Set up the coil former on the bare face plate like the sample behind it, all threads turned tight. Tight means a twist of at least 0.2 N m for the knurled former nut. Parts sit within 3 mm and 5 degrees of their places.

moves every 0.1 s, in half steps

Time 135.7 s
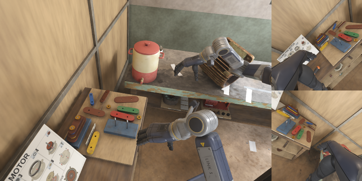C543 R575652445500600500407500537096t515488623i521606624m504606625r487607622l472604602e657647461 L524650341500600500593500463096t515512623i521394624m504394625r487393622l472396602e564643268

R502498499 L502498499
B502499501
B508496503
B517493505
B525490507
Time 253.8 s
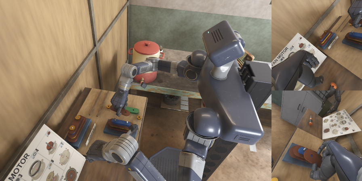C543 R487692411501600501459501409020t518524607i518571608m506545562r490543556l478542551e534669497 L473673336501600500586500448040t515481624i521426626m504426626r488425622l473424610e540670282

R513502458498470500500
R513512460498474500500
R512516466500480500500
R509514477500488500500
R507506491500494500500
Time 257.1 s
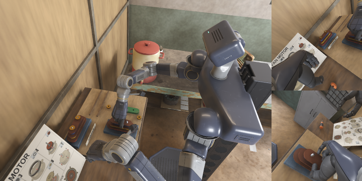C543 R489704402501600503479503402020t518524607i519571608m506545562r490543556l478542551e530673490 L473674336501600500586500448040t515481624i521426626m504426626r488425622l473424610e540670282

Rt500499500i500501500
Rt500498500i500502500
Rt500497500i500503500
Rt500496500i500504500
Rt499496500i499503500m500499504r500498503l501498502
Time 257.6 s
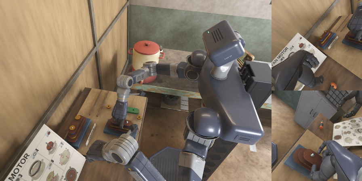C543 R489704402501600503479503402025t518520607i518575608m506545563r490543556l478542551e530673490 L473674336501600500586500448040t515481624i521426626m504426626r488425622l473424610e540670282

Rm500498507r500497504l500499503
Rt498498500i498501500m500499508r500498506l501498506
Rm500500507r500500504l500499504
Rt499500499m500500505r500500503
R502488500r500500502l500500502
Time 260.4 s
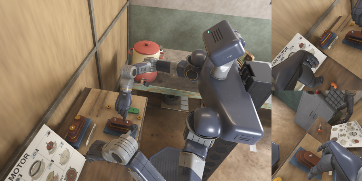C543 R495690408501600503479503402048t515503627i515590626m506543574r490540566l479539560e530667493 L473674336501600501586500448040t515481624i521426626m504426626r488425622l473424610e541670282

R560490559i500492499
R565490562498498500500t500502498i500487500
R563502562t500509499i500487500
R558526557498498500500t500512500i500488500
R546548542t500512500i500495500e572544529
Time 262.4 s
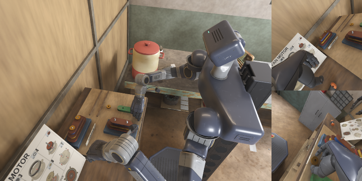C543 R513720426500600500481500402019t515523624i515571626m506543574r490540566l479539560e566692505 L473673336501600500586500448040t515481624i521426626m504426626r488425622l473424610e540670282

hold
hold
Rt500503500i499496500
Rt500511500i500489500
Rt500505499i500495499m500500499r500500499
Rt501509498i502490497m500500497r500500497l500500498
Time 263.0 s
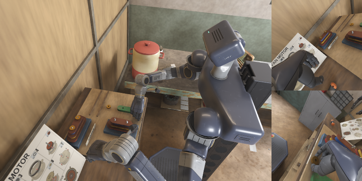C543 R513720426500600500481500402012t515527625i515566626m506543574r490540566l479539560e566692505 L473673336501600500586500448040t515481624i521426626m504426626r488425622l473424610e540670283

Rt501513496i502486495
Rt502514496m500500497r500500497l501500497
Rm500500497r500500497
Rt501513497m500500497l501501498
Rm500500497r500500497l501501498
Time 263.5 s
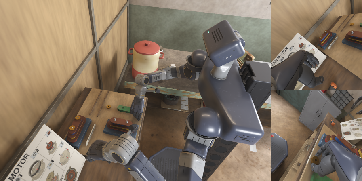C543 R513720426500600500481500402011t516528624i515565625m506543569r490540561l479540556e566692505 L473673336501600500586500448040t515481624i521426626m504426626r488425622l473424610e540670283

Rm500500497l500500498
Rm500500497r500501497l500500498
R502496502
R502478502m500500497r500501498l500501498
R500454500e475476509
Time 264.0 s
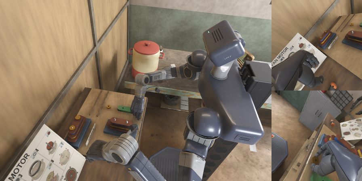C543 R513718426500600500481499402011t516528624i515565625m507544565r490541558l479541553e565692505 L473673336501600500586500448040t515481624i521426626m504426626r488425622l473424610e540670283

R495436491500506500500m500501498r500501498l500501498e459466509
R487428480500514500500
R480434468500524500500
R472446459500532500500i502488497m500501499r499501499
R468452456500536500500
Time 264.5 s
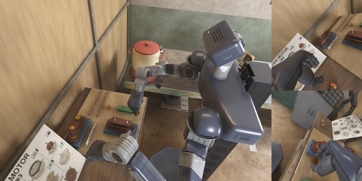C543 R508701419500600500464500407012t516528624i515565625m507545563r490542556l478541551e551682504 L473673336501600500586500448040t515481624i521426626m504426626r488425622l473424610e540670282

R468454454500536500500
R468454454500536500500
R468454454498536500500e437454464
R470464458498532502500
R475478463500528502500
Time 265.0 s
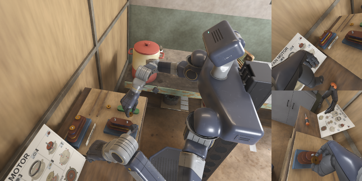C543 R498689406500600500436500424012t515529624i515566625m507545562r490542556l478542551e533671495 L473674336501600500586500448040t515481624i521426626m504426626r488425622l473424610e540670282

R480498470500520500500
R485514476498514500500
R492514487
R499504496500502502500
hold
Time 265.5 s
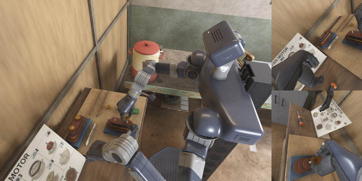C543 R494691400499600500427500432012t515529624i515566625m507545562r490542556l478542551e528670489 L473674336501600500586500448040t515481624i521426626m504426626r488425622l473424610e540670282

hold
R504504503
R504510503
R504512503
R503508504
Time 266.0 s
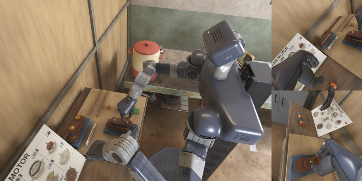C543 R495693401499600500427499432012t515529624i515566625m507545562r490542556l478542551e529672490 L473674336501600500586500448040t515481624i521426626m504426626r488425622l473424610e540670282

R502504502
hold
hold
hold
R502500502
R502504502
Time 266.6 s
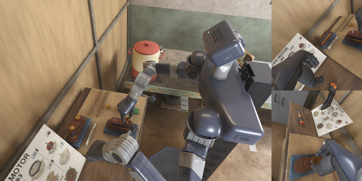C543 R495693401499600500427499432012t515529624i515566625m507545562r490542556l478542551e530672490 L473674336501600500586500448040t515481624i521426626m504426626r488425622l473424610e540670282

R502508502
R502510502
R502510502
R502508502
R504508501
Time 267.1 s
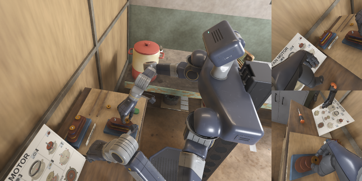C543 R495696401499600500427499432012t515529624i515566625m507545562r490542556l478542551e531674490 L473674336501600500586500448040t515481624i521426626m504426626r488425622l473424610e540670282

R504508501t499513496r500501500
R502506502
hold
hold
Rt500506499i501493499
R503500506t500499500i500499500
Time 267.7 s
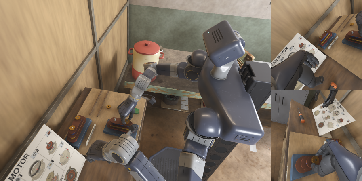C543 R495697401499600500427499432012t515529624i515567626m507545562r490543556l478542551e531675490 L473674336501600500586500448040t515481624i521426626m504426626r488425622l473424610e540670282

R502500518t500498500i500501500
R502502530t500497500i500502500e517500524
R509500537t500496500i500501499
R517498538t500492500i501504499m500499503r500499502l500499501
R528498529t500484501i501512499m500499506r500500504l500499504
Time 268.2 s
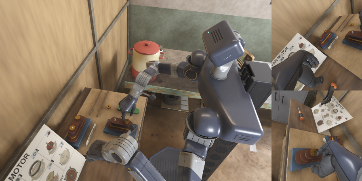C543 R496697409499600500427499432023t515522624i514576625m507545564r490542557l478541552e536676496 L473674336501600500586500448040t515481624i521426626m504426626r488425622l473424610e540670282

R535498518t500477501i502522499r500499504l500499503
R539500505t500477500i502526498m500500506r500497504l501499505
R539500493i504520498m500500506r500498504l501499504
R535498477i506512498r500498504l501499504
R528498468500496498500i508500501r500500502
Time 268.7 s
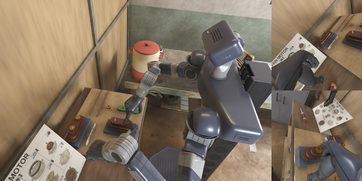C543 R504697408499600500426499432066t515497624i516613620m507544573r490540564l479539558e538677497 L473674336501600500586500448040t515481624i521426626m504426626r488425622l473424610e540670282

R513500474i504491504m500500501r500500502
R495500480i500490503r500500502l500500501
R484500488i497490502r500500502
R479500495e492490497
R480498505i498496501
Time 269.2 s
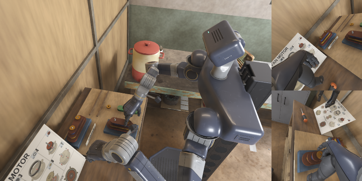C543 R502698403500600500427500432060t515497624i516599625m507544574r490540566l478539560e534676493 L473674336501600500586500448040t515481624i521426626m504426626r488425622l473424610e540670282

R484498514
R489498524
R496498529
R506500531
R516500530
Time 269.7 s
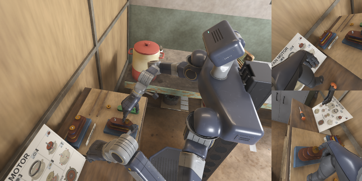C543 R499698410499600500427500432060t515497624i514600625m507544574r490540566l478539560e538676498 L473674336501600500586500448040t515481624i521426626m504426626r488425622l473424610e540670282

R527500523
R534500514i501497501
R535500503i502495501
R533498490i503495501
R527500478i504496501
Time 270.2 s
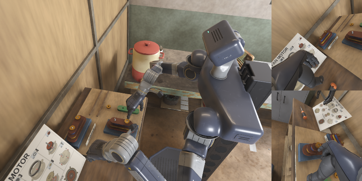C543 R505698413499600500426499433058t515497624i512595625m507544574r490540566l478539560e542678500 L473673337501600500586500448040t515481624i521426626m504426626r488425622l473424610e540670283

R518500469i505500501
R504502469i504503500
R492500473i503505500e476490483
R483500480i501508499
R476500489i500506499
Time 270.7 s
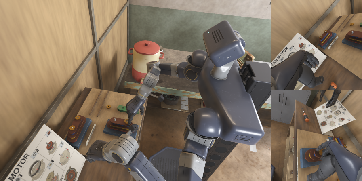C543 R505698405500600500427500431058t515497624i518596626m507544574r490540566l478539560e537677496 L473674336501600500586500448040t515481624i521426626m504426626r488425622l473424610e540670282

R474498501i499506499
R476498513
R483500522
R493500525i498498500
R504500528i498495501
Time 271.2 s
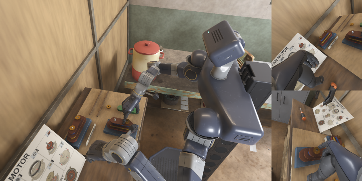C543 R500698409500600500427500432063t515497624i517604624m507544574r490540566l478539560e538677497 L473674336501600500586500448040t515481624i521426626m504426626r488425622l473424610e540670282

R514498526i497493501
R523498521i497491502
R530500512i499490502
R534500501i501491502
R533500490i503494501e500498500
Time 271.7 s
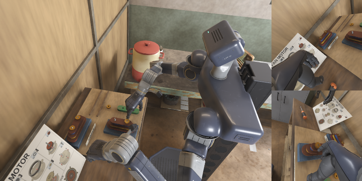C543 R505698413499600500426499432057t515497624i512594626m507544574r490540566l478539560e542678500 L473673337501600500586500448040t515481624i521426626m504426626r488425622l473424610e540670282

R526500480e489494493
R517500474i503500500
R506502471i503502500
R494500473i502505500
R483498480i501508499
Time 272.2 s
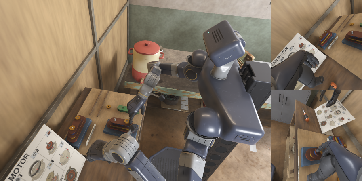C543 R507698406500600500427500432055t515497624i517590627m507544574r490540566l478539560e538677496 L473673336501600500586500448040t515481624i521426626m504426626r488425622l473424610e540670282

R474498489i500510499
R472500502i499510498
R473500512i498509498
R483498512i498505499
Ri497501500
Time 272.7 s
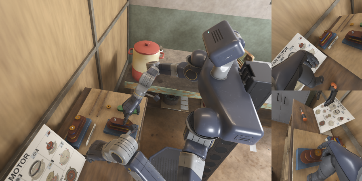C543 R501698406500600500427500432062t515497624i516603624m507544574r490540566l478539560e536677495 L473674336501600500586500448040t515481624i521426626m504426626r488425622l473424610e540670282

Ri498498500
Ri499495501
Ri500495501
Ri500495501
R501500508i500495501
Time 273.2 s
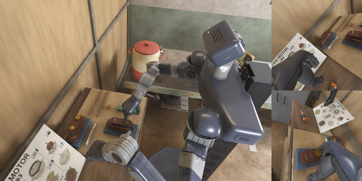C543 R501698406500600500427500432060t515497624i515600625m507544574r490540566l478539560e536677495 L473674336501600501586500448040t515481624i521426626m504426626r488425622l473424610e540670282

R498498518i500494501
R501498526
R508498529i499492501
R518500526i500490502
R527500519e518500518
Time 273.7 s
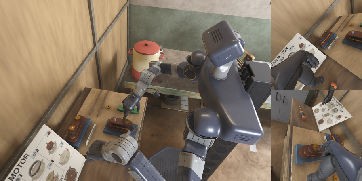C543 R501698412499600500427500432060t515497624i513600624m507544574r490540566l478539560e541678499 L473674336501600500586500448040t515481624i521426626m504426626r488425622l473424610e540670282

R531500506i502491502
R531500494i503494502
R528500484i503498501
R519500477i503501501
R509500477i501504499
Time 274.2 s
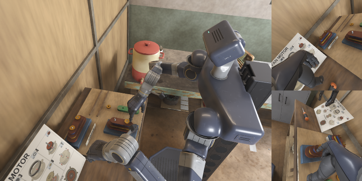C543 R508698410500600500427500432055t515497624i516590627m507544574r490540566l478539560e540678499 L473673336501600500586500448040t515481624i521426626m504426626r488425622l473424610e540670282

R497500476i499506499
R487500480i499508498
R478498487i499510498
R473498495i498510498
R471498508i497509498
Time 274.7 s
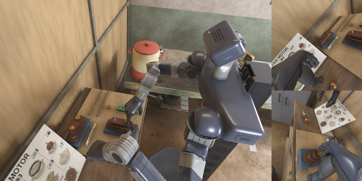C543 R503698405500600500428500431060t515497624i516599625m507544574r490540566l478539560e536677495 L473674336501600501586500448040t515481624i521426626m504426626r488425622l473424610e540670283

R476498517i497506498
R487500526
R497500527i499498500
R507498525i500496501e519500522
R517498522i501495501
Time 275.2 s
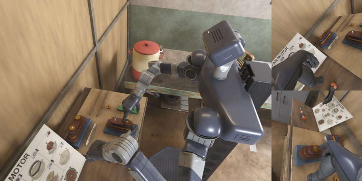C543 R501698412499600500427500432062t515497624i513604623m507544574r490540566l478539560e540677499 L473674336501600500586500448040t515481624i521426626m504426626r488425622l473424610e540670282

R524500517i502494502
R529500506i502492502
R532500496i503492503
R530500484i504493502
R525500473i506495502
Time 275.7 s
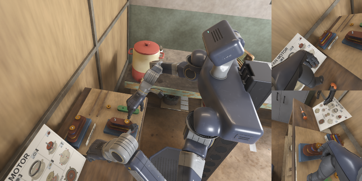C543 R506698413499600500426499433057t515497624i511594625m507544574r490540566l478539560e542678500 L473673337501600500586500448040t515481624i521426626m504426626r488425622l473424610e540670283

R514502468i506499501
R496502472i503502500
R487500478i501504500
R480498486i500505499
R475498497i500506499
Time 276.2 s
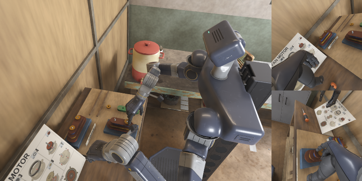C543 R505698405500600500427500431056t515497624i519592627m507544574r490540566l478539560e536677495 L473673336501600500586500448040t515481624i521426626m504426626r488425622l473424610e540670282

R475500507i499507498
R476500517i497507498e508494513
R483498526i495503499
R496498531
R508500529i497496501
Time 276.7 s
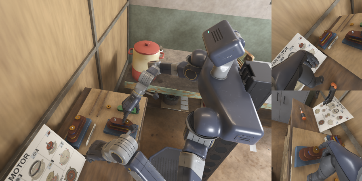C543 R500698410500600500427500432062t515497624i515604624m507544574r490540566l478539560e539677498 L473674336501600500586500448040t515481624i521426626m504426626r488425622l473424610e540670283

R517500524i498494501
R526500517i500492502
R531500506i502491502
R532500496i503492502
R528500484i504494502
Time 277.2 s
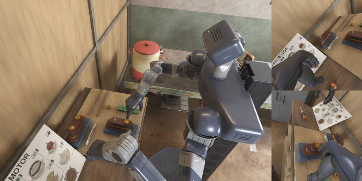C543 R505698413499600500426499433057t515497624i511595625m507544574r490540566l478539560e543678501 L473673337501600500586500448040t515481624i521426626m504426626r488425622l473424610e541670283

R525500475i505496502
R512500470i505501501
R496500472i503502500
R487500480i502505499
R480500486i500507499
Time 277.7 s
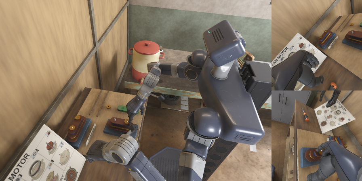C543 R506698406500600500427500432056t515497624i518591627m507544574r490540566l478539560e538678496 L473674336501600501586500448040t515481624i521426626m504426626r488425622l473424610e541670283

R475500497i499507499
R475500507i499508498e499492504
R479498513i498505498
hold
Ri497499500
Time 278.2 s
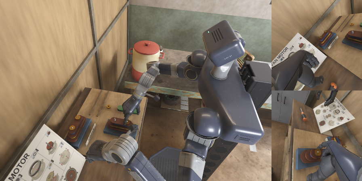C543 R501698407500600500427500432061t515497624i518602624m507544574r490540566l478539560e537677496 L473674336501600500586500448040t515481624i521426626m504426626r488425622l473424610e540670283

hold
Ri496496501
R501500506i497495501
R496500517i498494501
R499500526
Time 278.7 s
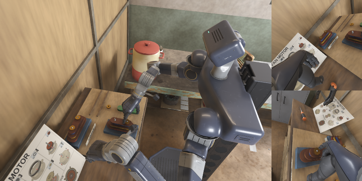C543 R500698408499600500427500432061t515497624i514602624m507544574r490540566l478539560e537677497 L473674336501600501586500448040t515481624i521426626m504426626r488425622l473424610e540670282

R508500529i500493502
R517500524i500492502
R526500517i501491502
R531500506i502491502
R532500496i503494502
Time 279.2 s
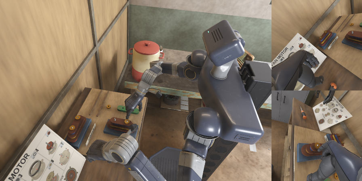C543 R504698413499600500426499432057t515497624i512594626m507544574r490540566l478539560e542678500 L473673337501600500586500448040t515481624i521426626m504426626r488425622l473424610e541670283

R526500486i504498501
R519500477
R510500472i503503500
R499498474i500505499
R487500480i500508498e480490486
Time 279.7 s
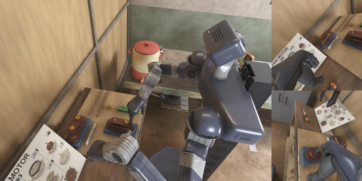C543 R507698407500600500427500432055t515497624i516590627m507544574r490540566l478539560e539678497 L473673336501600500586500448040t515481624i521426626m504426626r488425622l473424610e541670283

R478500487i499510498
R473498497i498510498
R473498508i497510498
R479500511
R491500509i497501499
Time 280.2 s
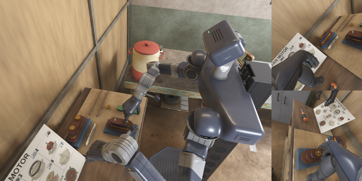C543 R501699406500600500427500431062t515497624i515603624m507544574r490540566l478539560e536677495 L473674336501600500586500448040t515481624i521426626m504426626r488425622l473424610e540670283

Ri498498500
Ri499497500
Ri500496501
R501498508i501496501
R496498519i501495501
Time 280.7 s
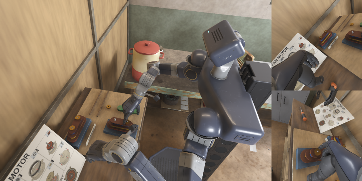C543 R500698407500600500427500432061t515497624i514602624m507544574r490540566l478539560e537677496 L473674336501600501586500448040t515481624i521426626m504426626r488425622l473424610e541670282

R499498524i501494501
R508500527i500493502
R517500524i501492502
R524500517
R529500508i502491502
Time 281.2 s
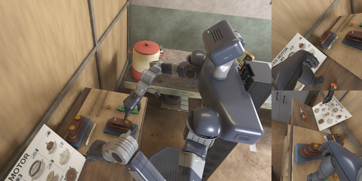C543 R503698413499600500426499432059t515497624i513597625m507544574r490540566l478539560e542678500 L473673336501600500586500448040t515481624i521426626m504426626r488425622l473424610e541670283

R532500498i503493502
R528500486
R521500477i503500501e485494492
R511500476i501503500
R499498478i500505499
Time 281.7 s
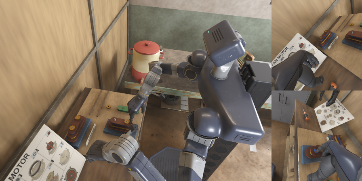C543 R508698409500600500427500432056t515497624i516591627m507544574r490540566l478539560e540678498 L473673336501600500586500448040t515481624i521426626m504426626r488425622l473424610e541670283

R491498479i499507498
R482500484i499509498
R475500491i498510498
R472498502i497510498
R473494508i497509497
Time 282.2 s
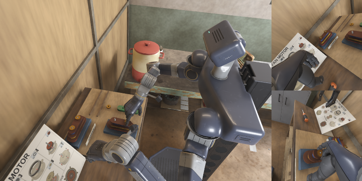C543 R502698405500600500427500431061t515497624i516601625m507544574r490540566l478539560e536677495 L473674336501600501586500448040t515481624i521426626m504426626r488425622l473424610e540670283

R477488507
R484482500i499500500
R489478493i500497501
R490478487i501495502
R488484483
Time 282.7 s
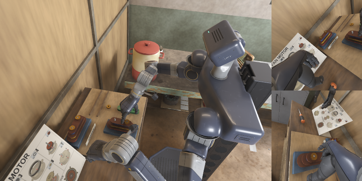C543 R497693404500600500427500432060t515497624i514599625m507544574r490540566l478539560e532674493 L473673336501600500586500448040t515481624i521426626m504426626r488425622l473424610e540670283

R488492483
R488496487
R493498491
hold
hold
hold
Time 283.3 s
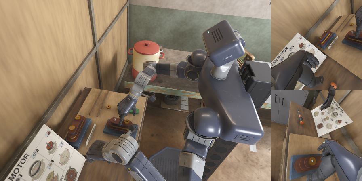C543 R495693401500600500427500432059t515497624i515597626m507544574r490540566l478539560e530672489 L473674336501600500586500448040t515481624i521426626m504426626r488425622l473424610e540670283

R495480511500502500500t500510500i500493500e497484506
R487464524500506500500t500513500i500489500e498478514
R470470546500516500500t500513500i500490499e507484521
R457486568500524500500t500512500i500490500e520496532
R448494580500528500500t500512500i500488500e527502537
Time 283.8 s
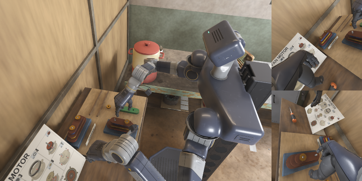C543 R488687410500600500420500440038t515511624i515585625m507544574r490540566l478539560e531669494 L473674336501600501586500448040t515481624i521426626m504426626r488425622l473424610e540670283

R446498582500530500500t500511500i500487500e524500531
R446498582500530500500t500499500i500499500e522500525
R446498582500530500500t501504499i501495499m500500499r500500499l501500499e522498525
R446500582500530500500t500502500i500496500m500500501r500501500l501500500
R446504580500530502500i500495500
